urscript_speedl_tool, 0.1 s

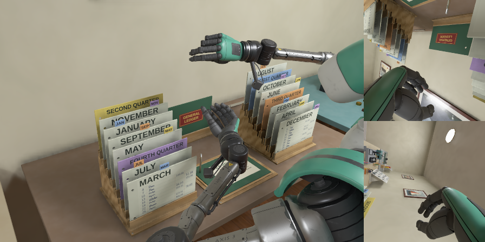R 45 276 898, -94 20 26, -33 -45 -83, 12, tips 15 33 125, 23 60 125, 6 60 125, -10 41 66, -21 39 60. L 90 441 872, -56 -47 68, -51 -45 -73, 34, tips 15 -22 124, 21 -71 125, 4 -71 125, -12 -71 122, -27 -74 109. Base. Camera 738, 1 48 88, 100 -2 0

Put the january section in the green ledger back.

speedl(in_tool([0.060, 0.002, 0.099, 0.51, 0.22, 0.96]), a=5) # right
rq_move(225) # right
set_thumb([0.000, 0.000, 0.000]) # right
set_index([0.000, 0.000, 0.000]) # right
set_middle([0.000, 0.000, 0.000]) # right
set_ring([0.000, 0.000, 0.000]) # right
set_little([0.000, 0.000, 0.000]) # right
speedl(in_tool([-0.030, -0.074, -0.092, -0.16, -0.42, 0.49]), a=5) # left
rq_move(164) # left
set_thumb([0.000, 0.000, 0.000]) # left
set_index([0.000, 0.000, 0.000]) # left
set_middle([0.000, 0.000, 0.000]) # left
set_ring([0.000, 0.000, 0.000]) # left
set_little([0.000, 0.000, 0.000]) # left
set_base([0.000, 0.000, 0.00])
